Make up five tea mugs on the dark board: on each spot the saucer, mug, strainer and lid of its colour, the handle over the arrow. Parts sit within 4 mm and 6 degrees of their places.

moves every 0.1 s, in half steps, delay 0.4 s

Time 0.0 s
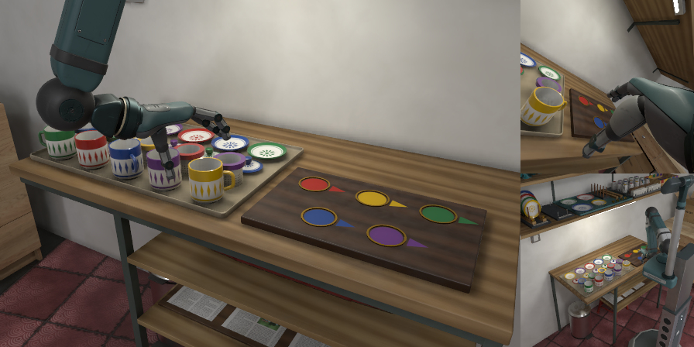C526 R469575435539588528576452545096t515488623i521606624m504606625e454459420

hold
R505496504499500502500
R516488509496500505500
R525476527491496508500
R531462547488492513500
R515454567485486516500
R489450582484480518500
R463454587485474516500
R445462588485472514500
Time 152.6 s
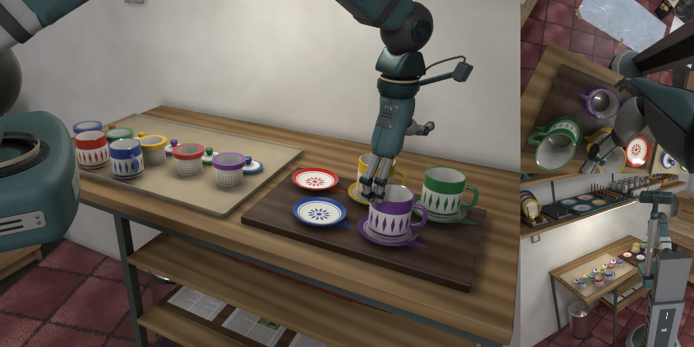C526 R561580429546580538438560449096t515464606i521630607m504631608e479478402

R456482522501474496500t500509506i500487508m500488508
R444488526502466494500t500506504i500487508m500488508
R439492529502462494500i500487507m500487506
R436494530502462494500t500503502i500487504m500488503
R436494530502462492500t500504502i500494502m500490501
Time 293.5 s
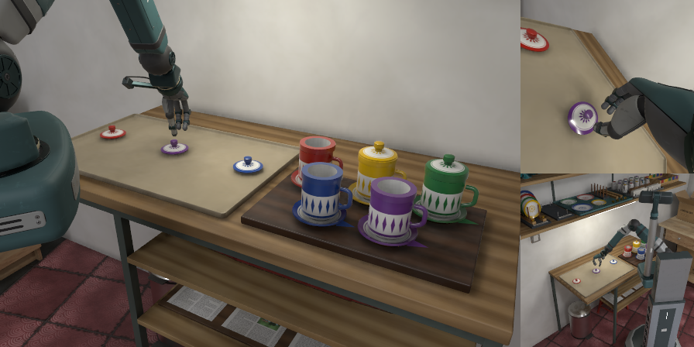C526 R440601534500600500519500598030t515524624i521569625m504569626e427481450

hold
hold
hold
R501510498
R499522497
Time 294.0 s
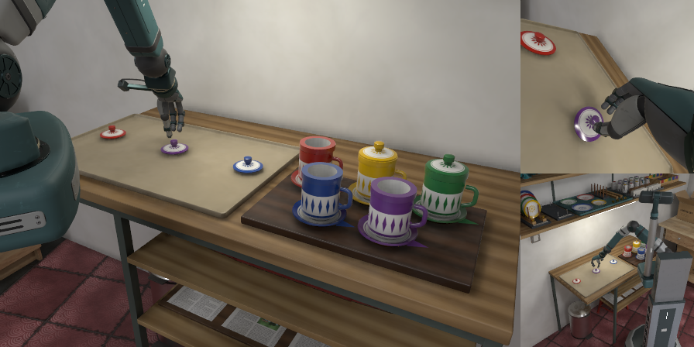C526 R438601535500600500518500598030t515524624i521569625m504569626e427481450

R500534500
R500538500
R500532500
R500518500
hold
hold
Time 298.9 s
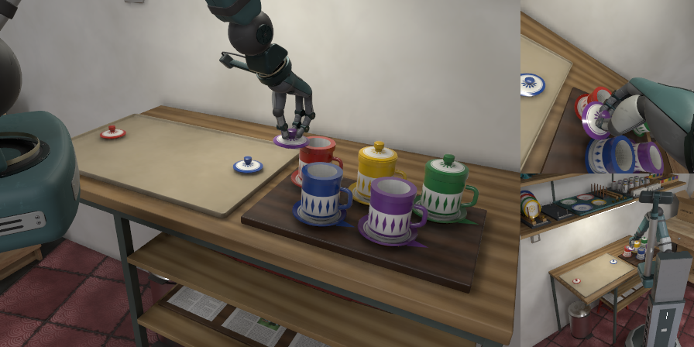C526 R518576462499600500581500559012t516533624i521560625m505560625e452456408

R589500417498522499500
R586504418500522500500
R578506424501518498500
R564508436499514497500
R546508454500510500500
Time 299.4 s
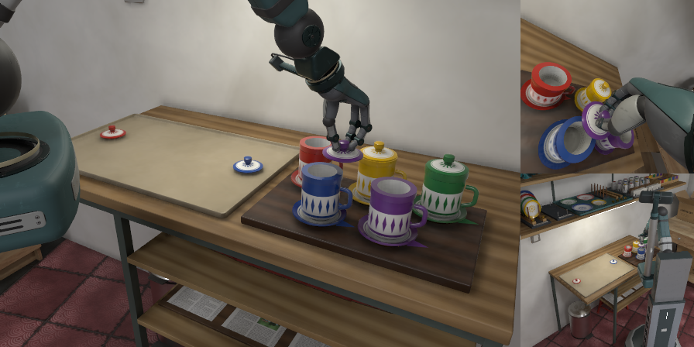C526 R541575441499600500591501541012t516533624i521560625m505560625e461459401

R525506472500506500500
R510504487
R504500495
R503500497
hold
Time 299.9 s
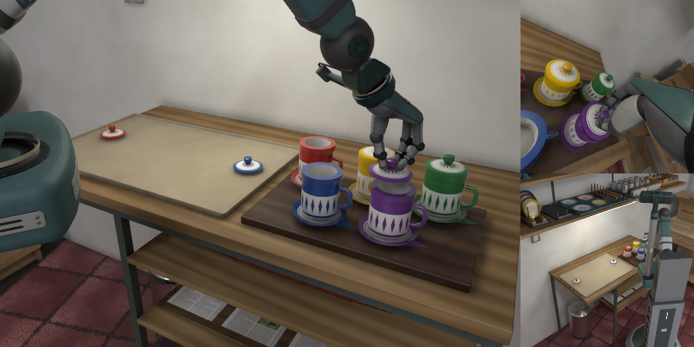C526 R556577427499600500596501529012t516533624i521560625m505560625e468464396

hold
hold
R498504499
R498512499
R500520500500500500500
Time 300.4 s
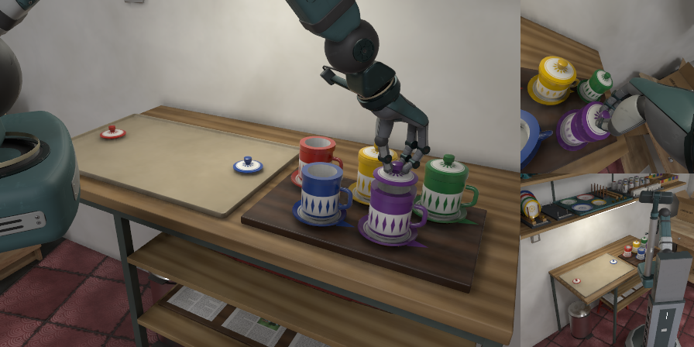C526 R556578427500600500596500529012t516533624i521560625m505560625e469464396

R500522500
R500518500
R500510500
hold
hold
hold
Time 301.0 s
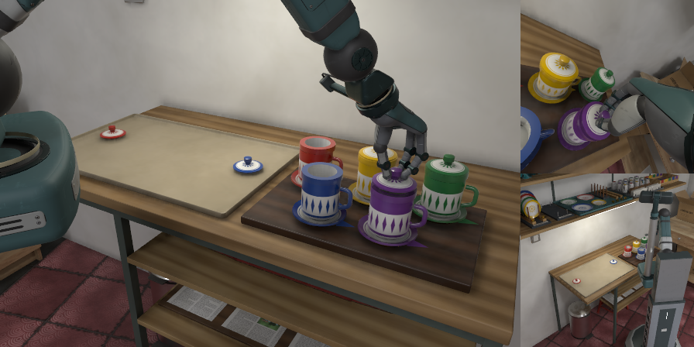C526 R556582427500600500596500529012t516533624i521560625m505560625e471466397

Rt500506498i500496499m500498499
Rt500499500i500499500m500499500
Rt500498500i500502500m500502500
Rt500496500i500504500m500504500
Rt500494500i500508500m500509500
Rt500493500i500507500m500508500
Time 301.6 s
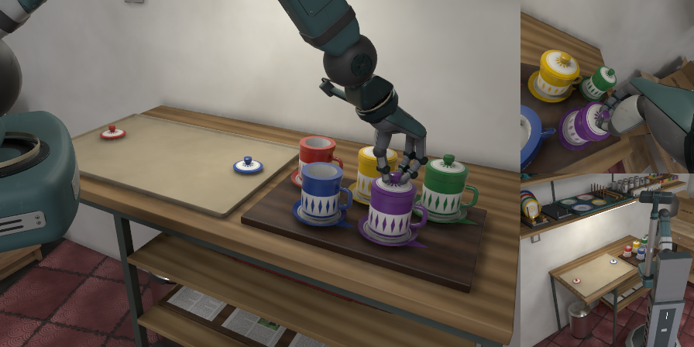C526 R556583427500600500596500529013t516533624i521560625m504560625e471467397

Rt500496500
Rm500502500
hold
hold
hold
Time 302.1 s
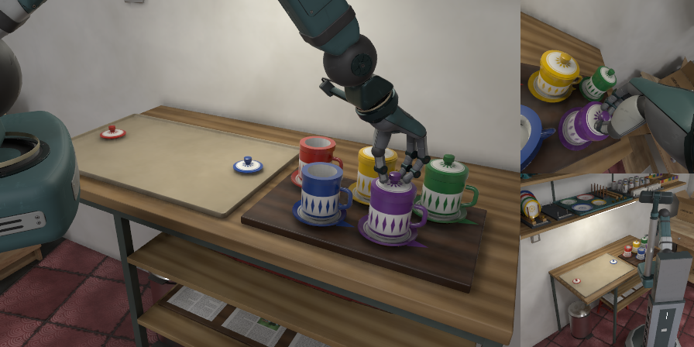C526 R556583427500600500596500529028t516525624i521568625m504568625e471467397

R500486500
R495472503
R478458518500496500500
R455456536500490500500
R433464555500486500500
R418480567500482500500
R412492573500480500500
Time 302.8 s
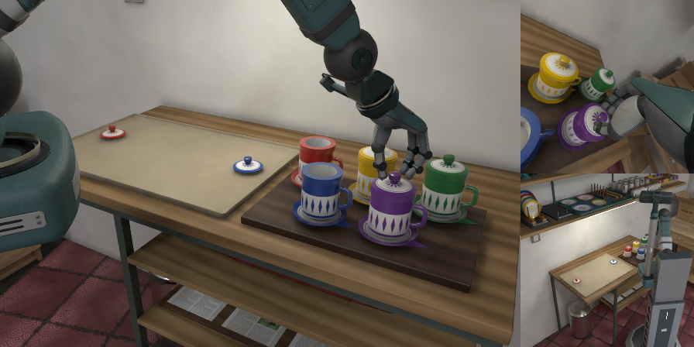C526 R555579427500600500596500529030t515525624i521569625m504569625e468464397

R412498575499478502500
R411500577499478502500
R409502578502478501500
R409506576502478501500
R409508576500476500500
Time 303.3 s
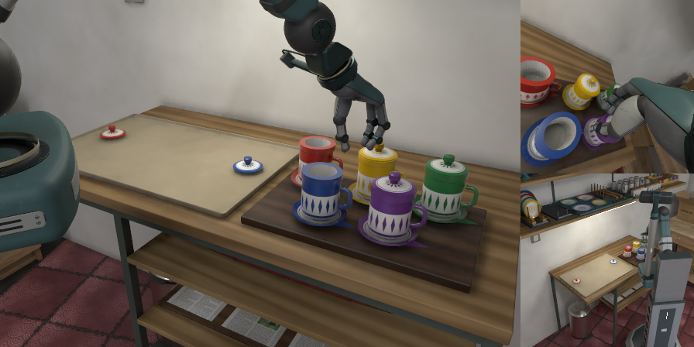C526 R536572442501600500590500544030t515525624i521569625m504569625e456456400

R409508576499474502500
R409508578499474502500
R409510578502476501500
R409512576502476501500
R409512576499474502500
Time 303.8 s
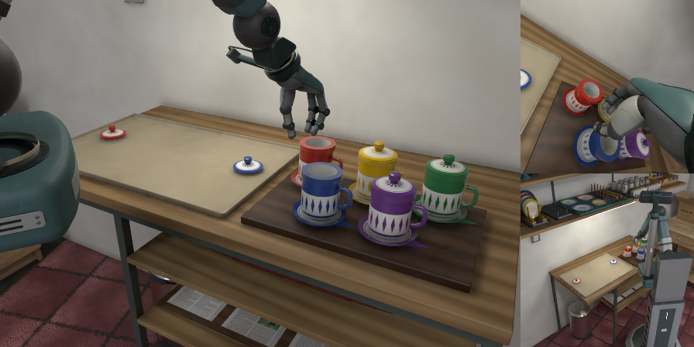C526 R513574461501600500579500562030t515525624i521569625m504569625e447454406

R407514578499474502500
R407514578502474501500
R407514576502474501500
R407514576500474500500
R407516576500476500500
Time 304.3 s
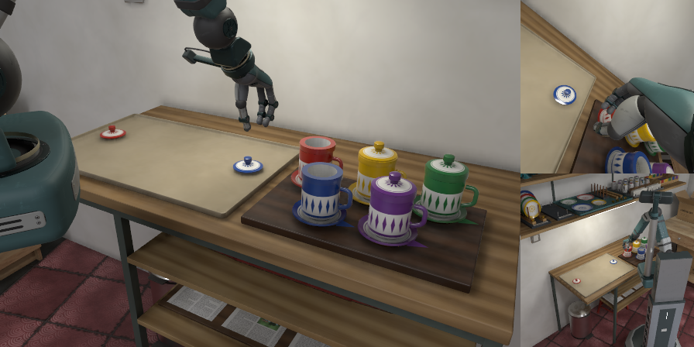C526 R490576480500600499562500578030t515525624i521569625m504569625e441454414

R407518576502476501500
R408518574502478501500
R408516574500478500500
R408518574500478500500
R408520574500478500500
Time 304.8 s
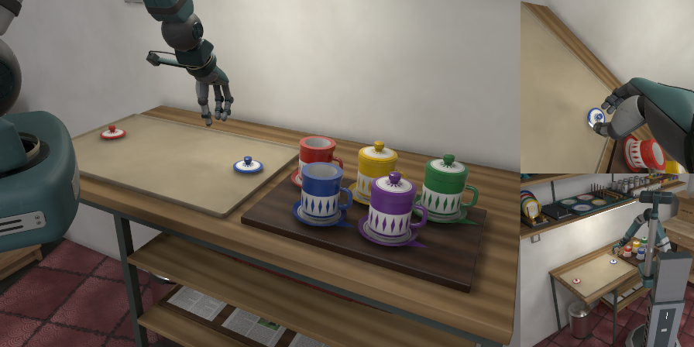C526 R467580499500600500543500590030t515525624i521569625m504569625e434458425

R408520574502480501500
R408518572502480501500
R409520570502482501500
R408520572500482500500
R408522572500482500500
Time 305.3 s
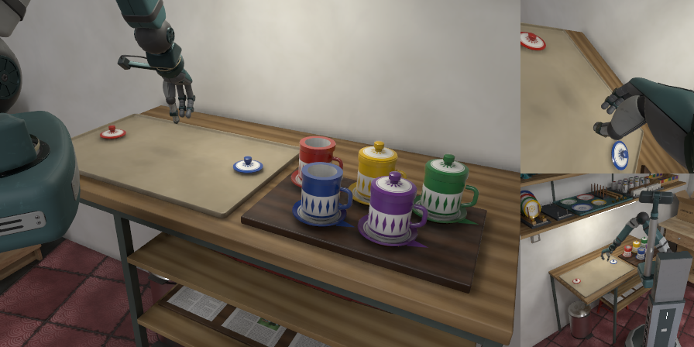C526 R444585518500600499523500597030t515525624i521569625m504569625e426465437

R411522571502484501500
R412522569502484501500
R411522571502486501500
R411524571502486501500
R413526569502486501500
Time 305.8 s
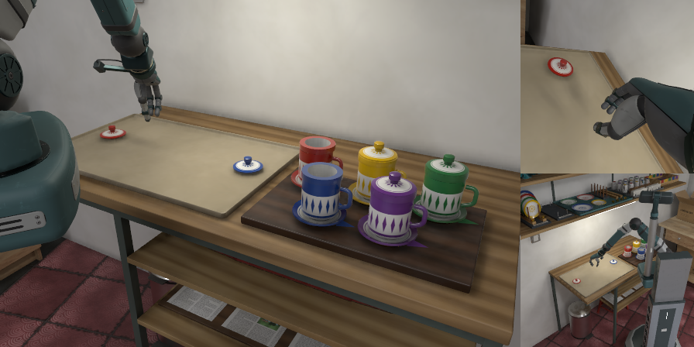C526 R420591537500600499506501600030t515525624i521569625m504569625e417476448

R417526566500488500500
R428524557500490500500
R442520545502492501500
R466512527
R483504514502498501500
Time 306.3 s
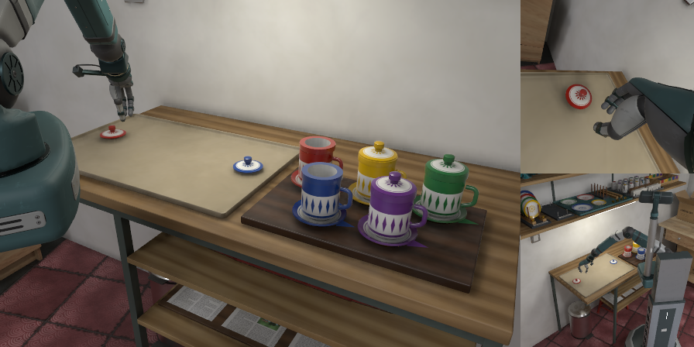C526 R397597555500600499493501600030t515525624i521569625m504569625e407494458

R494502505
R497502501
R498502499
hold
hold
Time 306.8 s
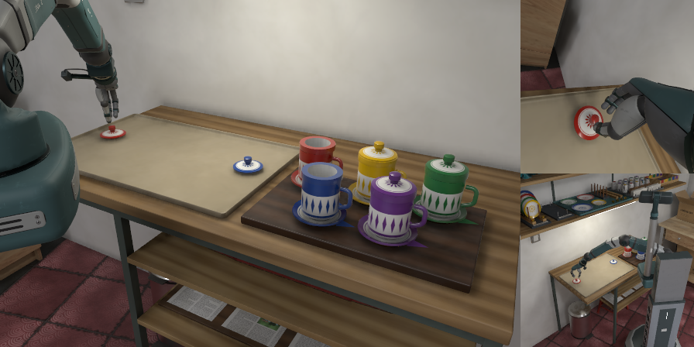C526 R387601564500600500488500599030t515525624i521569625m504569625e404503461

hold
R500510500
R502522501
R502534501
R500538500
R501530498
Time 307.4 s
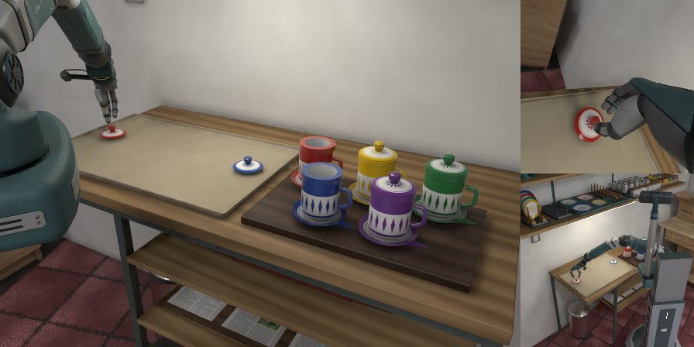C526 R386602564500600500488500599030t515525624i521569625m504569625e403504461

R500516500
R500506500
hold
hold
hold
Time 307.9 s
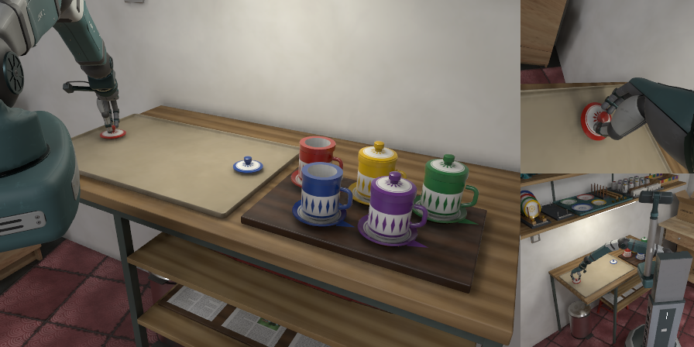C526 R387610564500600500488500599030t515525624i521569625m504569625e403510462

hold
Rt500504500i500496500m500495500
hold
Ri500495500m500495500
Rt500503500i500495500m500495500
Rt499503500i500495500m500495500
Ri500495500m500495500
Rt500503500i500495500m500495500
